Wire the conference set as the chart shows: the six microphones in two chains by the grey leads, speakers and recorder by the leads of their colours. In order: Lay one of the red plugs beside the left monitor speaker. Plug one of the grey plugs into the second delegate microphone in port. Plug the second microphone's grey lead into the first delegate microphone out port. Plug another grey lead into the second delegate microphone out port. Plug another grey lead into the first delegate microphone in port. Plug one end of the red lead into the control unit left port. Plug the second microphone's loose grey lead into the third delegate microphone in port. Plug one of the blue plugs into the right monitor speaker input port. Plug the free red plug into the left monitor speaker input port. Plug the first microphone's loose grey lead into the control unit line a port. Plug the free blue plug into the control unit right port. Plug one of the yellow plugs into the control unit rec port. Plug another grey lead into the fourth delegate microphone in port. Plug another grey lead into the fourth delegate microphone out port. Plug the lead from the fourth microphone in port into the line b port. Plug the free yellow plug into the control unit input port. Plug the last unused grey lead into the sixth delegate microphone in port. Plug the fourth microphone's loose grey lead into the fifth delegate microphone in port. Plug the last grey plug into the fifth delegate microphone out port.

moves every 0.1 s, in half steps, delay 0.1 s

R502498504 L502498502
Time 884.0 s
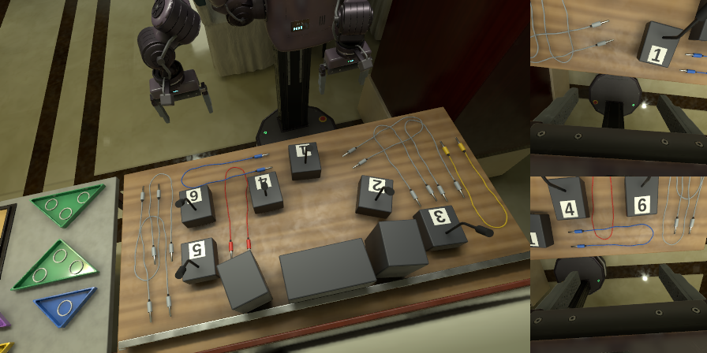C563 R435658378501600500403501477110e431591454 L543670406500600500403500478110e579580481

R502494504 L502494502
R502484502e502488494 L502486504e498488494
R502472502e502472494 L502472504e498472494
R502460504e502462494 L502460504e498462494
R502450504e506458494 L502452502e496460498
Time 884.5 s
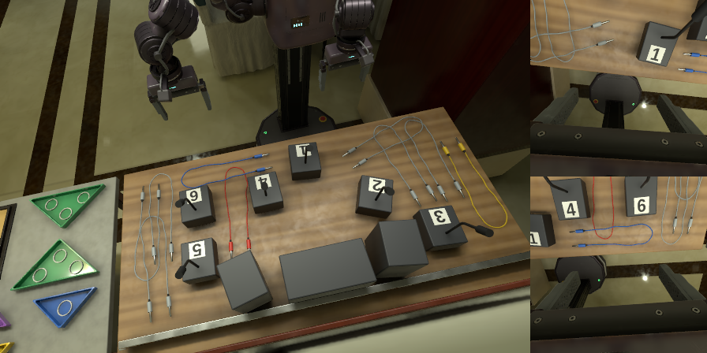C563 R435652378501600500403501477110e431585454 L543664407500600500403500478110e579575481

R502446504e511456493 L502448502e496458498
R502450504e509458493 L502452502e496460498
R502456502e507460492 L502456504e496462496
R502458502e504460494 L502458504e498462496
R502458502e502460494 L502460502e498462494
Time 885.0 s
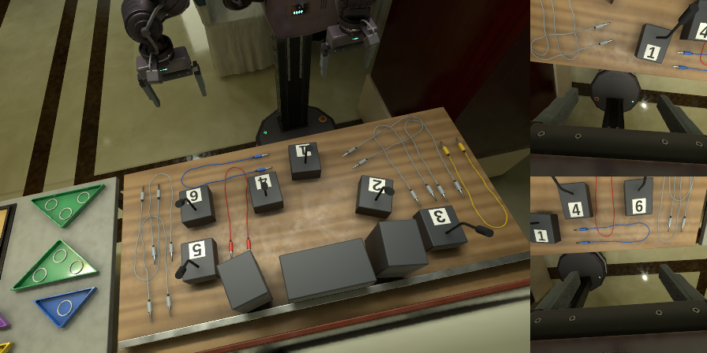C563 R435639378501600500403501477110e432573454 L543651406500600500403500478110e578563482

R502460504e500462494 L502460502e498462494
R502458504e502462494 L502460504e496462494
R502458504e504460494 L502458504e498462496
R502460504e502462494 L502460504e498462494
R504460504e503462492 L502460504e498462494
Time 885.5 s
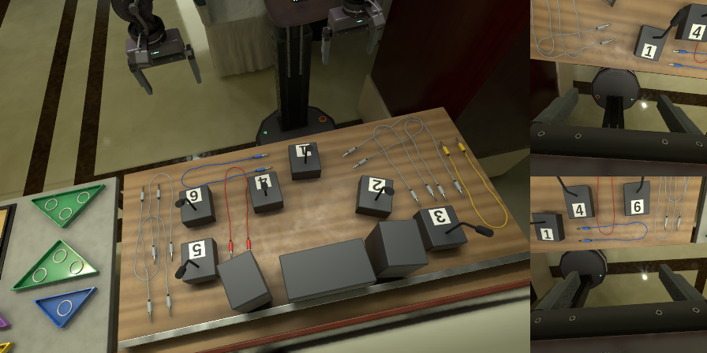C563 R435628378501600500403501477110e432562454 L543640406500600500403500478110e579552482

R504462502e500462494 L502464502e497462492
R502472502e494468494 L502474502e499466490
Re496484494 L502488504e499482490
hold
L502498502
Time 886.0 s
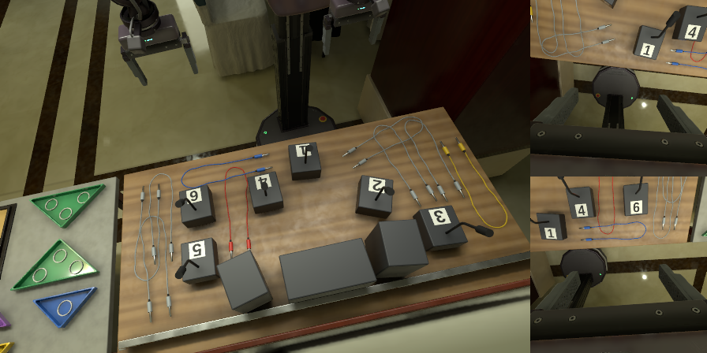C563 R435623378501600500403501477110e430556454 L542635407500600501403500478110e579545481

hold
hold
hold
R502496504 B503498500
B510494499
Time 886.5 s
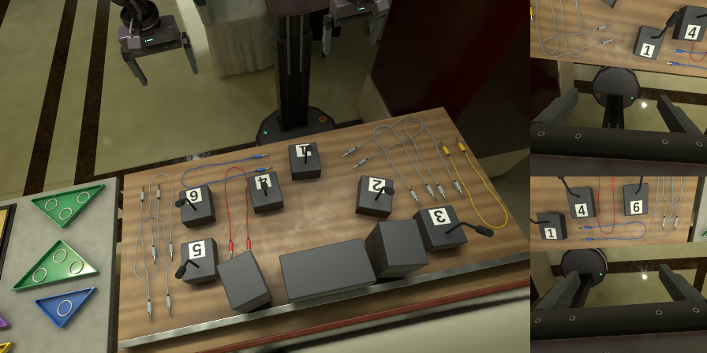C563 R435623378501600500403501477110e430556453 L543634406500600500403500478110e579545481

B518489499
B525484498
B532480498
B538476498
B543473497
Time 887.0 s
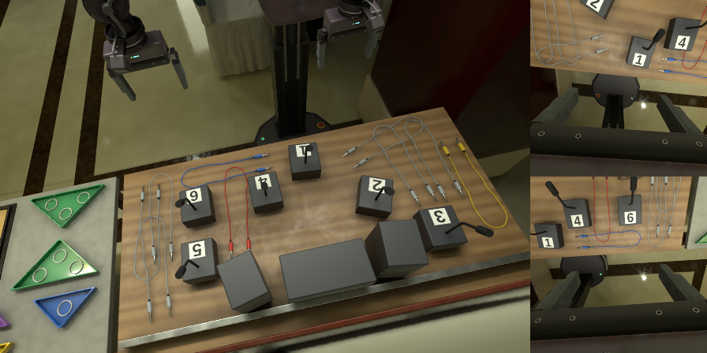C563 R428623361501600500402501478110e425556437 L536635389500600501402500478110e572545463

B545472497
B546471497
B546471497
B546471497
B543473497
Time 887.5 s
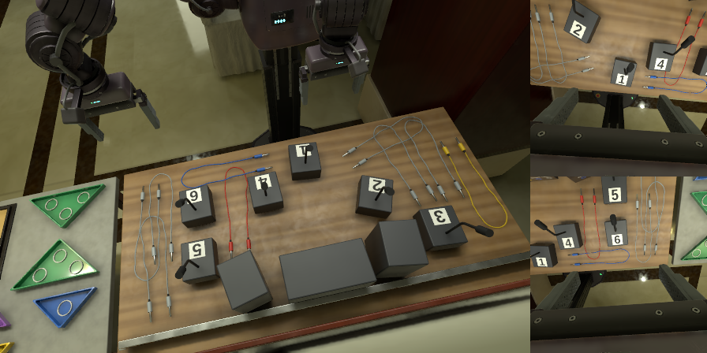C563 R416623334501600500402501479110e414556410 L524635361500600500402500479110e562545435

B539475497
B533479498
B527483498
B521488499
B513492499
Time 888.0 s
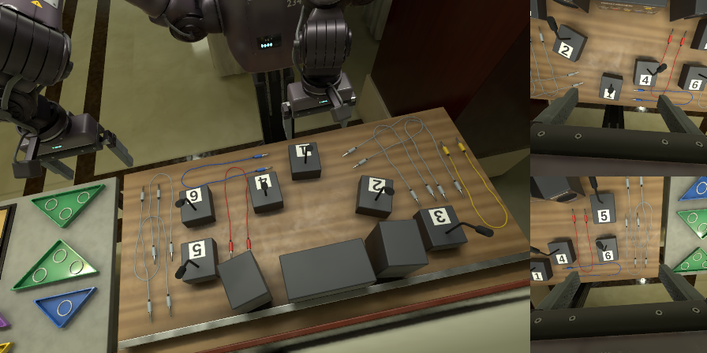C563 R408623315501600500402501480110e406555393 L516635341500600501402500480110e555545416

hold
hold
hold
hold
hold
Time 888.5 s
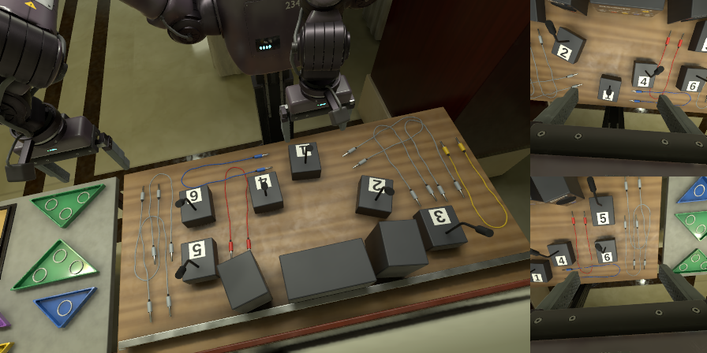C563 R408622316501600500402501480110e405556391 L516634341500600500402500480110e554545414

hold
hold
hold
hold
E501502
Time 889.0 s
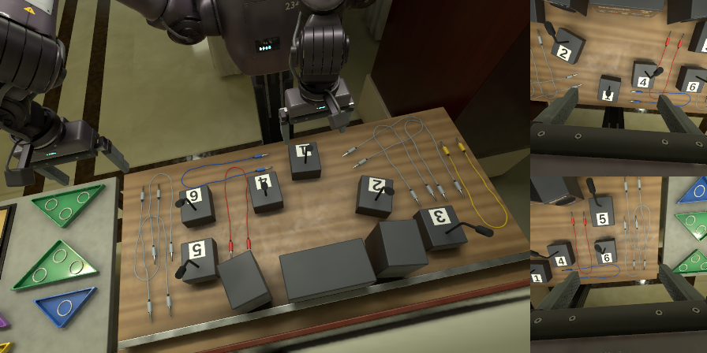C563 R407623314501600500402501480110e405556391 L516635340500600501402500480110e554545414

R502498504 E511516
E525538
E535553
E532548
hold
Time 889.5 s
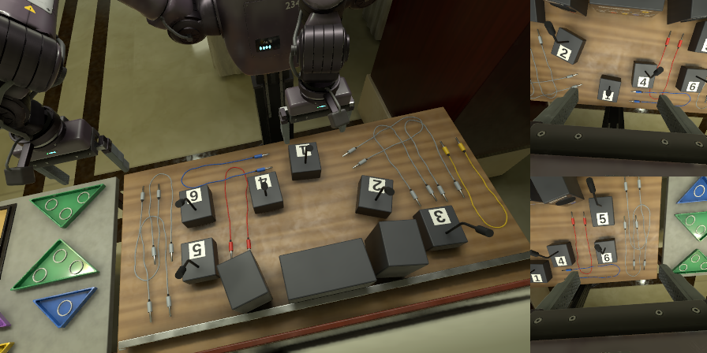C563 R407623314501600500402501480110e405556391 L516635340500600501402500480110e554545414

hold
hold
L502500502
hold
hold
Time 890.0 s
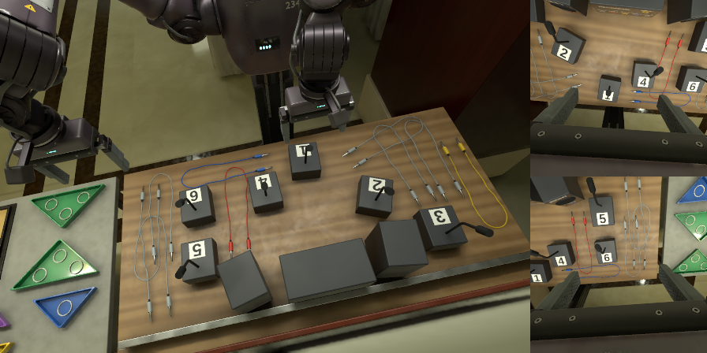C563 R407623314501600500402501480110e405556391 L516635340500600500402500480110e554545414

hold
R507520516498500500460e485504513 L512516513500472500460
R513546529494502499460e459512531 L524534523500442500460
R518566540492502498460 L533552531500418500460e569526461
R521580547488502500500e429540541 L538562534500402500460e598548440
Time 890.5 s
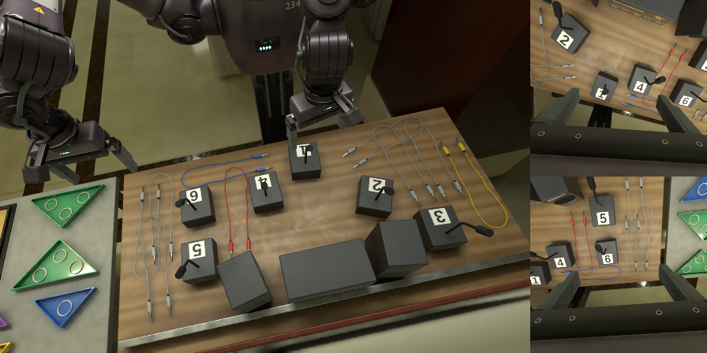C563 R409632319501600497402501481110e397559397 L520642344499600500417500445093e563548410

R523588547488502498500e436542542 L542566535500394500460e592554449
R525588548488500498460e442548535 L544568535498392500460
R523588549488500498460e444556528 L542566537498392500460
R521586549488502498460 L539566538500392500473
R521586549490502498460 L539566538500392500500
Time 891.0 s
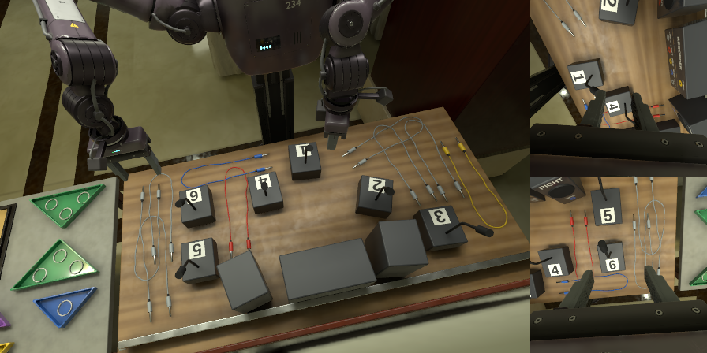C563 R415657332503599486402500482066e380573408 L531661353499600500504500400023e584560401

R523588549490502498460 L540564536498392500500
R523588547490502498471 L542564537498390500500e546544493
R526586546488502500500 L543566539500390500500e542544494
R528588544488502500500 L541566541502392498500e536544491
R531590539488500498500 L541564541507392497500e531546488
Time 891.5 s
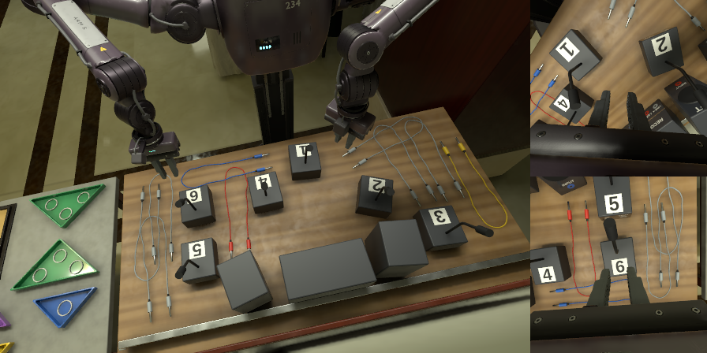C563 R422682344504597475401500484023e373585411 L542679363500600500588500452023e597573399

R533590529490500498500 L539564538515392499500e539568487
R539590520490502498500 L539564538520390500500e552582496
R547588507488502500500 L541564539522392504500e564594519
R552584494488502500500 L541564541521392508500e571590545
R558576477488502500500 L541564541518392512500e573596572
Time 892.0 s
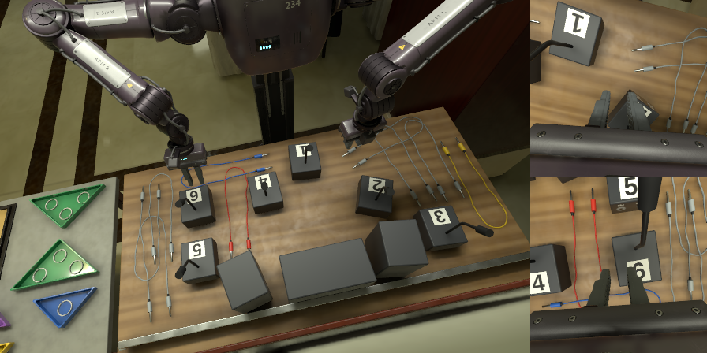C563 R434707347505594466401500486023e369610402 L552697373490598516586501551023e612595403

R562566463488502500500 L541564541515392515500
R565556450488502500500 L539566540513392519500e561584622
R567548440488500498500 L539566538508394522500
R566546434488500498500 L540568534504392523500
R565546431488502500500 L537568530500394522500
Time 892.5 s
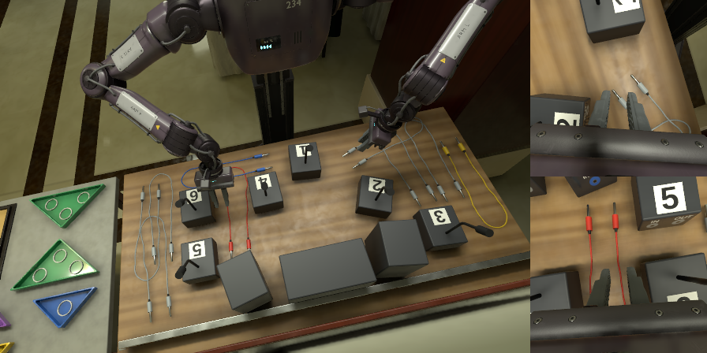C563 R451723332506590456401500487023e378649399 L563716383461592499500500600023e627616438

R561548431488502500500 L536572525496406520500
R556548432490502498500 L536572522493422517500
R543540439 L534566515494452509500
R530530451 L527554509
R516516473 L514532503
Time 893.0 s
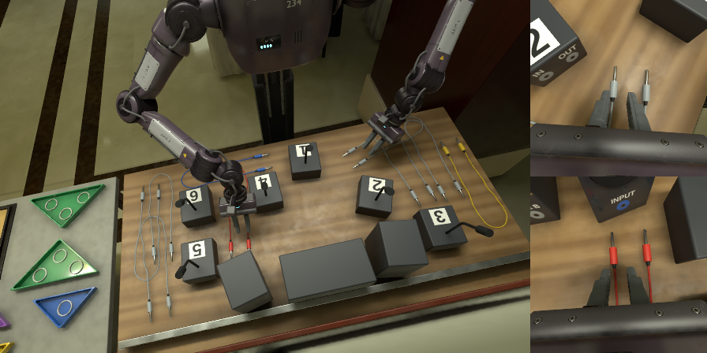C563 R465735316505587451401499488023e393664392 L573734388458586472444500583023e626618453

R504504491
hold
hold
hold
hold
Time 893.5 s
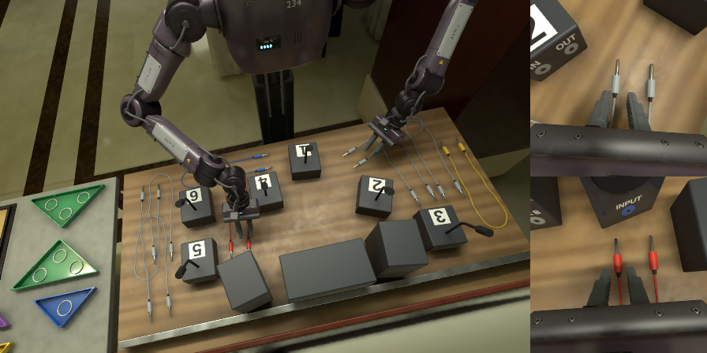C563 R466736315506587451401500488023e394665392 L574736389458586472445500583023e626619452

R498498500 L498498498
hold
hold
L497498504
hold
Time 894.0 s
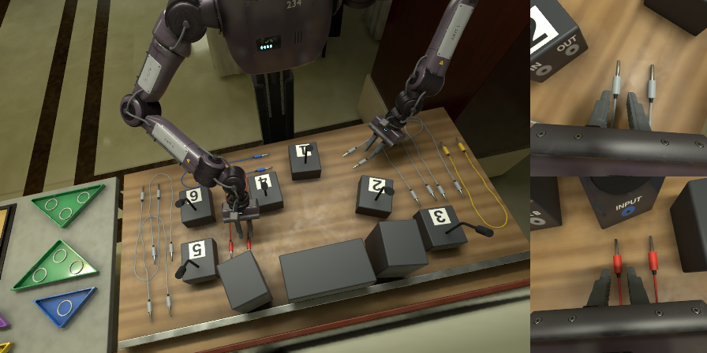C563 R466736315506587451401500488023e394664392 L574735388458586472445500583023e626619452

hold
R500520488498500500500 L488520489
R500542478498500500494 L478542479500500500494e502524437
R500544478 L479544482e498532447
R500534488 L487534491e496528469
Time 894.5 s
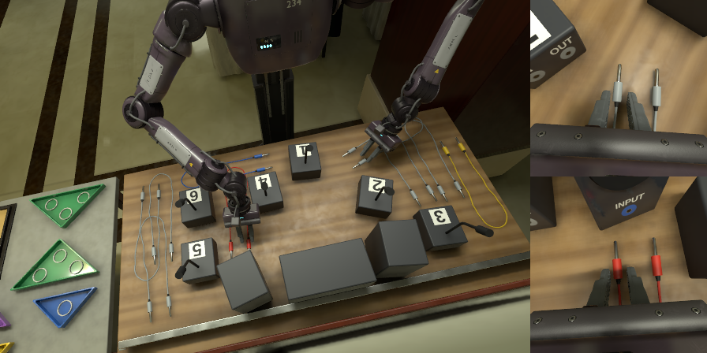C563 R466743311505586450401499488023e396666390 L570743385458587473445500584023e626623443

R500518498 L494518499
hold
hold
R497504504500500500484 L498502500500502498483
hold
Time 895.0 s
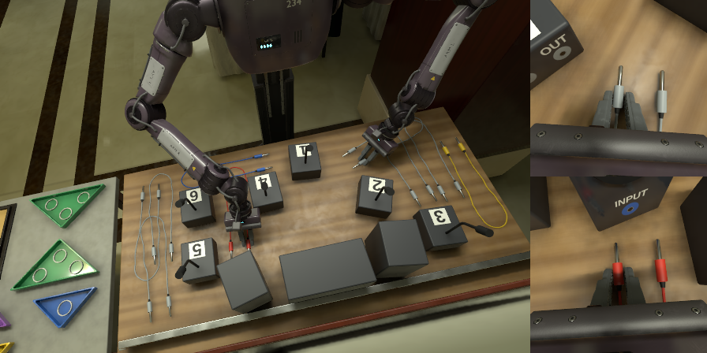C563 R467745310506586449401500488013e397666390 L570745385458587473445500584013e626625441

R498504502502500500500 L500502500500500500500
hold
hold
hold
Re498494489
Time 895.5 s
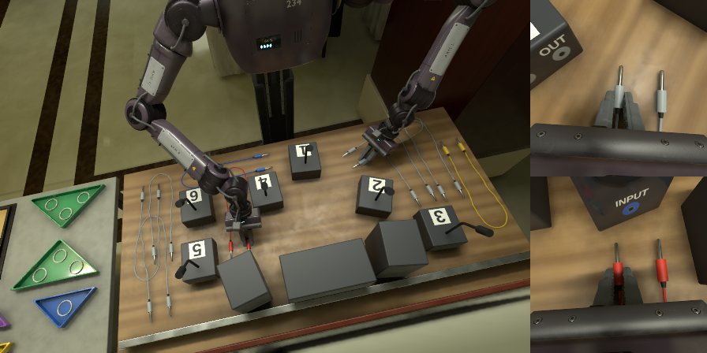C563 R467745310506586449401500488012e397666390 L570745385458586473446500584013e626625441

Re493478472
Re493468464
Re496466460
Re498464461
Re500464461
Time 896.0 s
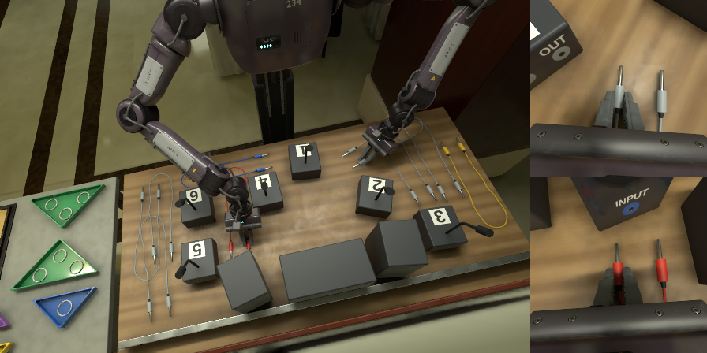C563 R467745310506586449401500488012e396658381 L570745385458586473446500584013e626625441

Re502464462
R497504504e503466464
Re507466465
Re509464465
Re513466466
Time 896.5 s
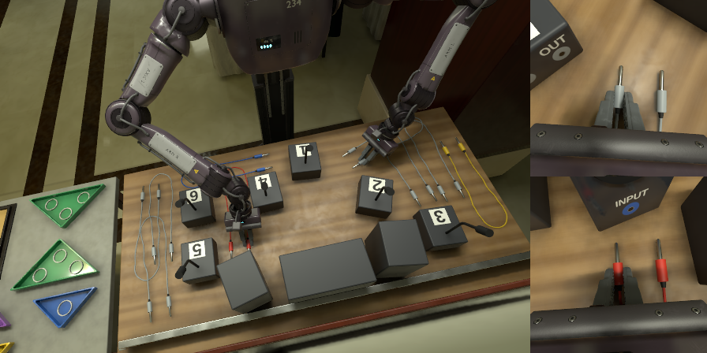C563 R467744310506586449401500488012e397648371 L570745385458586473446500584013e626625441

Re515466466
Re517464465
Re518468469
R497504504
hold
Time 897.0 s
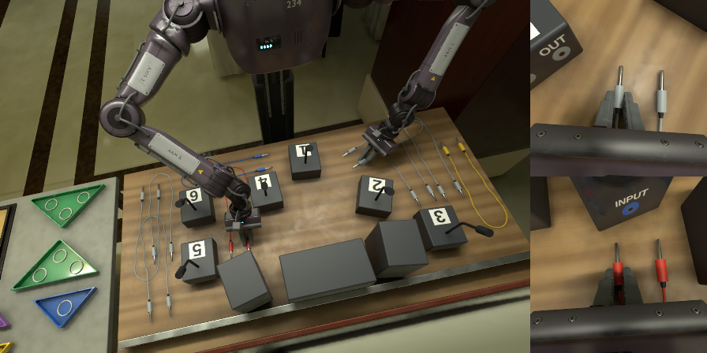C563 R467744310506586449401500488012e400640364 L570745385458586473446500584013e626625442

hold
R497476505
R497444505e483476503
R500412502500502500500e477462502
R502398502500500500500e477460504
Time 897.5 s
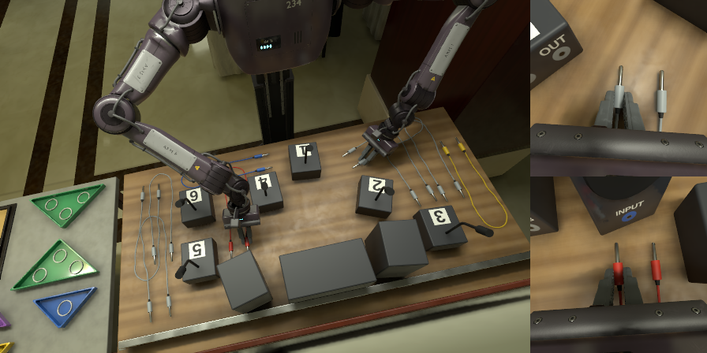C563 R466734311506586450401500488012e396635365 L570745385458586473446500584013e626625442

R504392501500494500500e476460506
R505390497500488500500e478458506
R511390496500476500500e480456508
R521392498500468500500e486458507
R543404500502464500500e502464492
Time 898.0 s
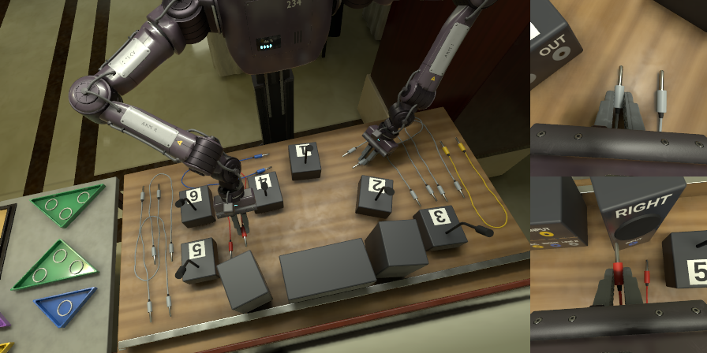C563 R469704310514586451404500472012e390624367 L570745385458586473446500584013e626625442

R567418503502464500500
R591442506500464500500
R604464509500462500500
R611478508500464500500
R612484510498468500500e574494454
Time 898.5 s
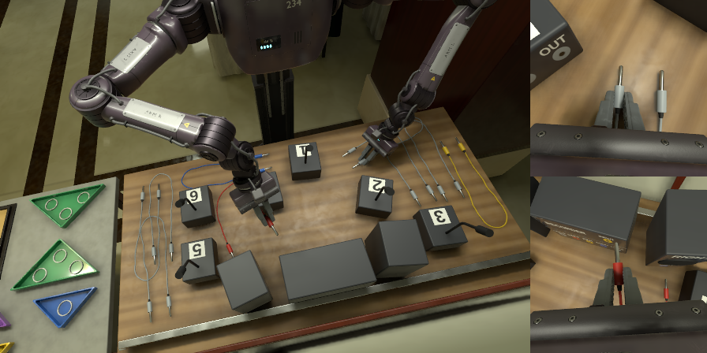C563 R494690311530587460420500441012e401620358 L570745385458586473446500584013e626625442

R610488512498482500500
R606492511
R606506513
R601522516
R590544518e591518483
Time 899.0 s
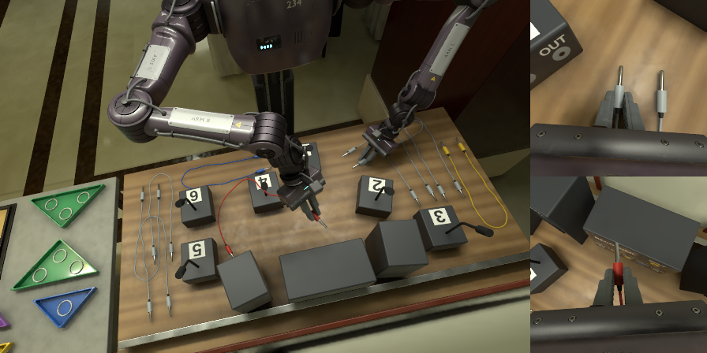C563 R524691315533587462424499434012e427622347 L570745385458586473446500584013e626625442

R580562520
R563578523
R550590524
R542596523
R538596522e550546516
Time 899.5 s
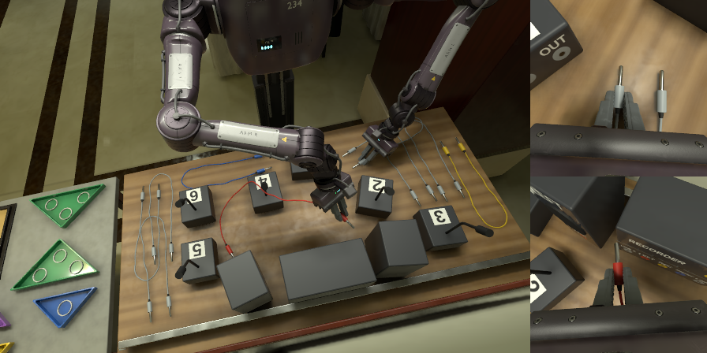C563 R542713320533586462424499435012e445633348 L570745385458586473446500584013e626625442

R536598522e555542519
R535598519
R524598515
R509588508
R500564502
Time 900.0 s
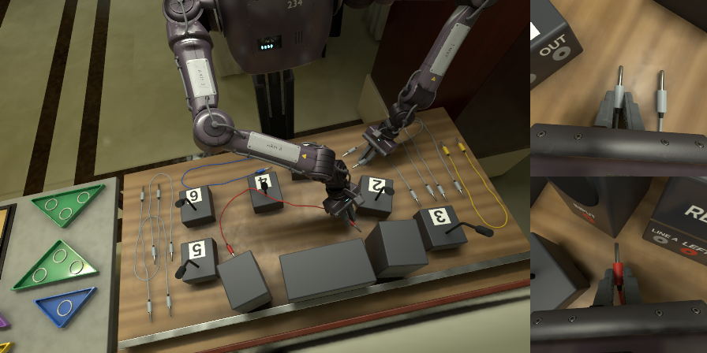C563 R550739324533586462424499435012e458645354 L570745385458586473446500584013e626625442

R496540501500498500510
R496518501
hold
hold
R498496500
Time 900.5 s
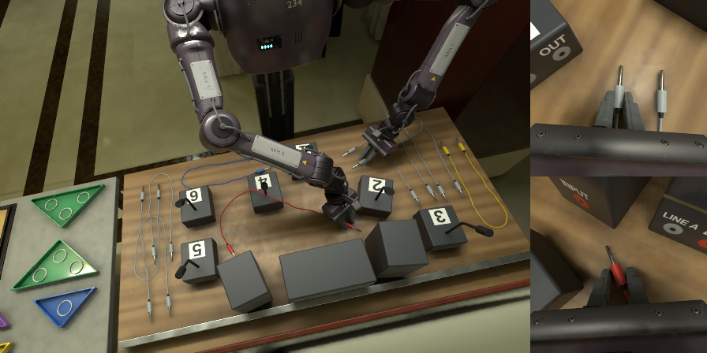C563 R550744325533586462425499434022e459648356 L570745385458586473446500584013e626625442

R495476503e496484491
R493452507e487474483
R490442508e481474484
R493446507e486476487
R495466505e493486493
